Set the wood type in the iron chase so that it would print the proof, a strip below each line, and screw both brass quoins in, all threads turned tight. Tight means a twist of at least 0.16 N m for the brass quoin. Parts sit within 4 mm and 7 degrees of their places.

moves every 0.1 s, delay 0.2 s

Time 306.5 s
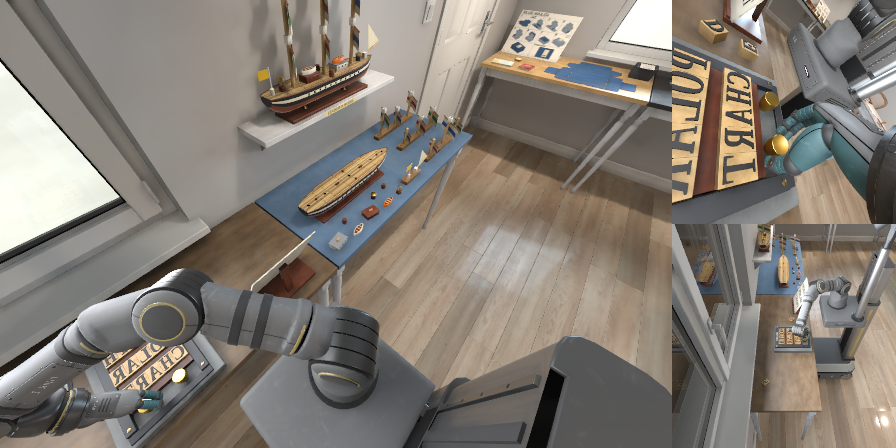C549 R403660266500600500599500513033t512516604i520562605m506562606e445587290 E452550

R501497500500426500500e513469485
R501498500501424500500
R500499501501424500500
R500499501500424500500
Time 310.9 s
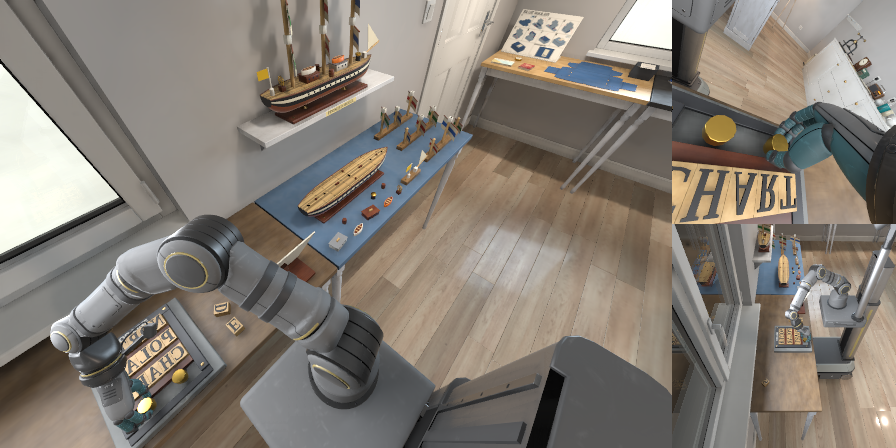C549 R403660266499600500525500403020t514523604i520556605m505556605e458570303 E452550

R499499501500549500500t500518495i498494499e523477492
R499499500500541500500t501517495m500493498
R499499500500537500500t501516495
R499499500500536501500t501515495i499494498m500494498
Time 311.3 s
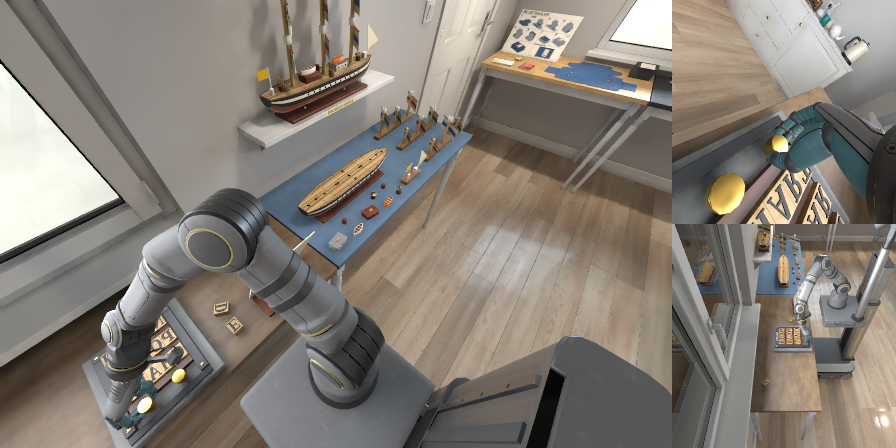C549 R403660266500600500455500411020t513523604i520556605m505556605e468560304 E452550

R499499500500535501500t501514496i499495498
R499499500500535500500
R499499501500537500500t501515496
R499499501500545500500t501517495i499494498
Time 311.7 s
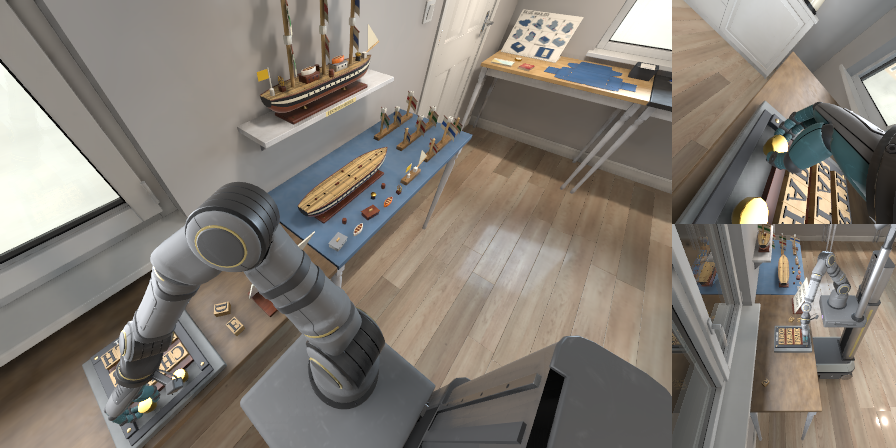C549 R403660266500600499422500438021t513522604i520556605m506556605e473556302 E452550

R499499501500554500500t501518495m499493498
R499499500500563500500m499493497e487504486
R499499501500570500500t501518494
R499499501500574500500
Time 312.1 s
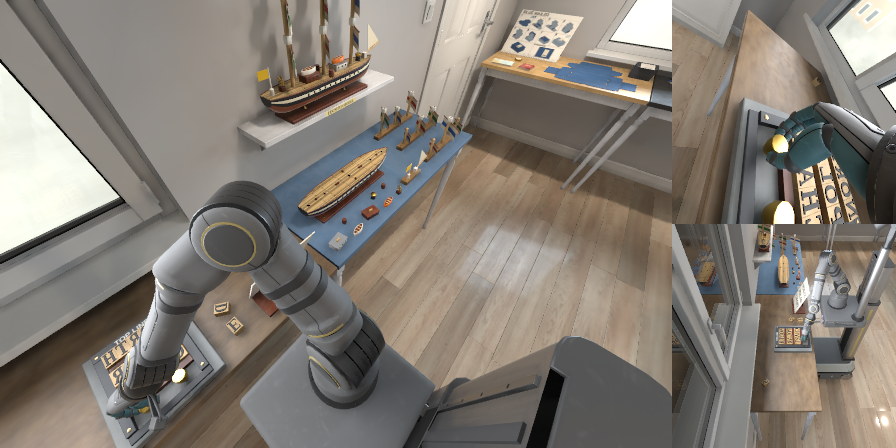C549 R403660266500600499402500482021t513522604i520556605m506556605e474555301 E452550

R499499501501575500500
R499499501501575500500t502520494i499494499
R499499501501576499500m500493498
R500500501500576499500
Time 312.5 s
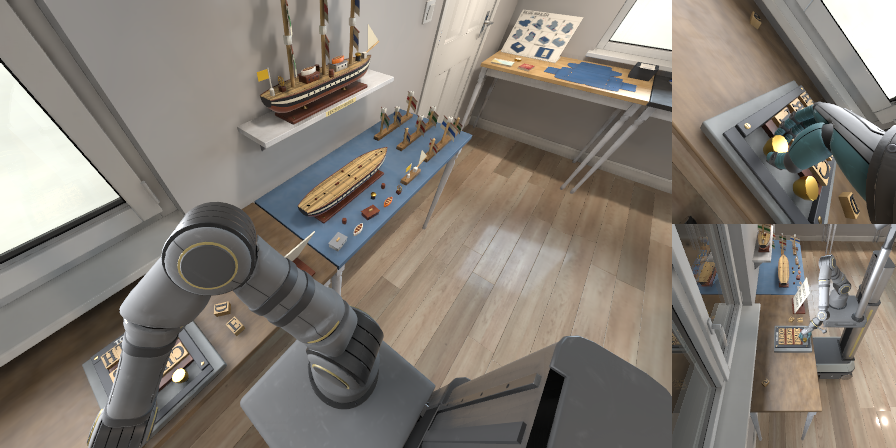C549 R403660267500600498420501559021t512522604i520555604m505555605e466559295 E452550

R500500501500576499500t502519494
R500500501501576500500t502517495m500493497
R500500501501576499500t502515496i499495499m500494498
R500500501500576499500t501514496i499496499
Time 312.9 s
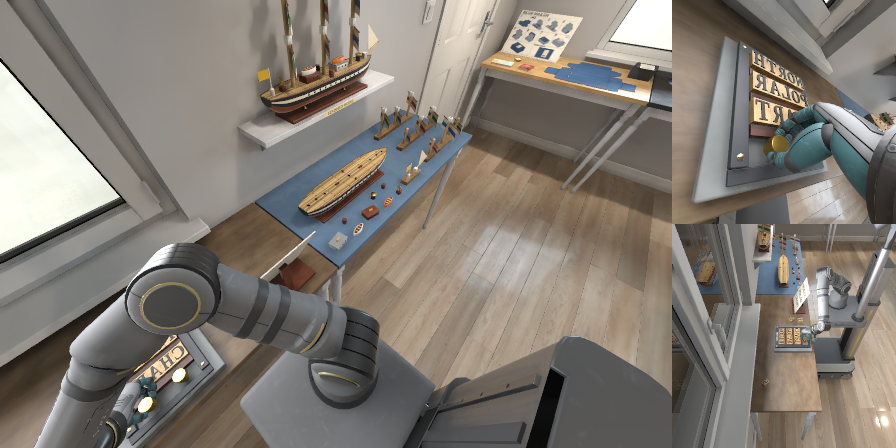C549 R403660267500600499493501600021t512522604i520555605m505556605e454570288 E452550

R500500501500575500500t501513496m500495498
R500500501500575500500t501513497i499496499
R499500500500570500500t501509498i500497499m500497499
R499499500500549500500t500503500i500499500m500499500
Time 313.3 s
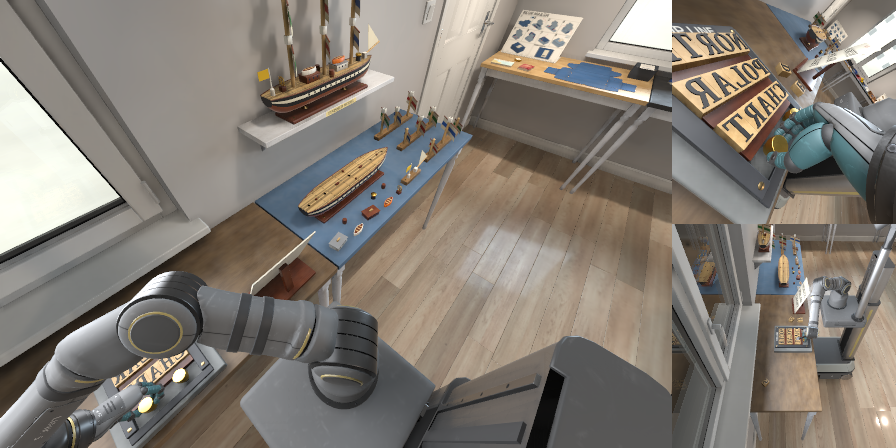C549 R403660267500600499564501577021t512522604i520556605m505556605e447582285 E452550

R499499500500526500500t500499500i500501500m500501500
R500499500500509500500t500498500i500501500
Rt500498500i500502500m500501500
Rt500497500i500502500m500502500
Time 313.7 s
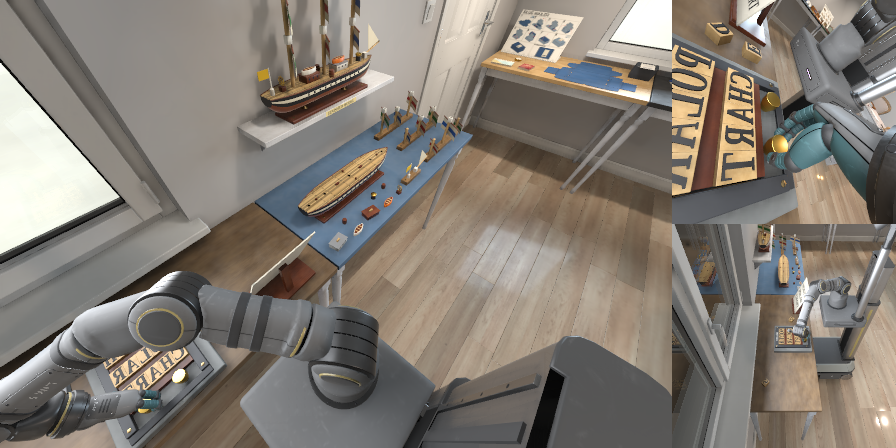C549 R403660266500600500599500514023t512522605i521557605m505557606e445587289 E452550

Rt500496500i499504500m500504500
Rt501497500
Rt501498500
Ri500501500
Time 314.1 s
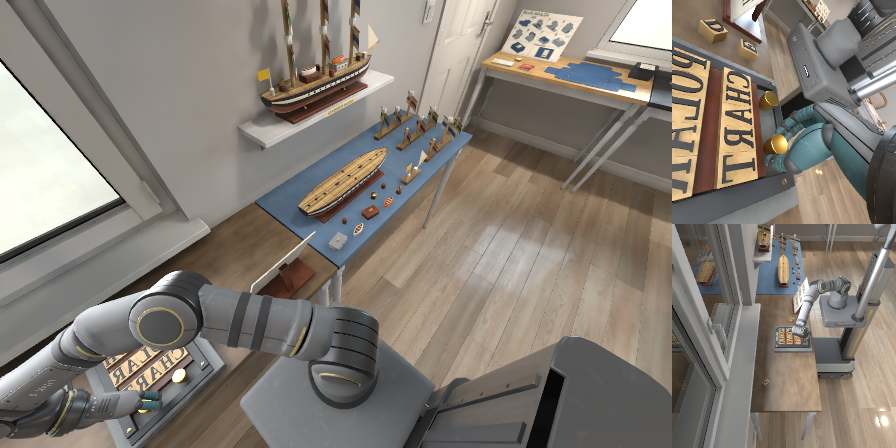C549 R403660266500600500599500512030t512518604i520561605m505561605e445587289 E452550

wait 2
R501498501499476500500
R501496502499452500500
R501496501500433500500
R500497501500427500500
